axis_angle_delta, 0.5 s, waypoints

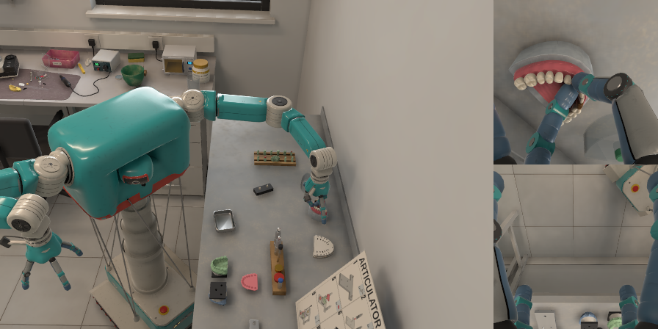R 299 -405 198, 0 0 -100, 0 100 0, 126, tips 0 -73 123, 72 0 123, 0 72 123, -72 0 123. L 557 398 56, 0 0 -100, -52 -86 -1, 0, tips 0 5 122, 92 0 112, 0 -7 122, -92 0 111. Base. Camera 1079 -529 1142, -51 55 -66, 71 70 4

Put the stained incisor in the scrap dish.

right position: 0.0 0.0 0.0; ring: 0.0 0.0 0.0
left position: 0.0 0.0 1.4; thumb: 0.0 -1.0 -0.6; index: -1.0 0.0 0.7; middle: 0.0 1.5 -1.0; ring: 1.0 0.0 0.7
base: 0.0 0.0 0.0
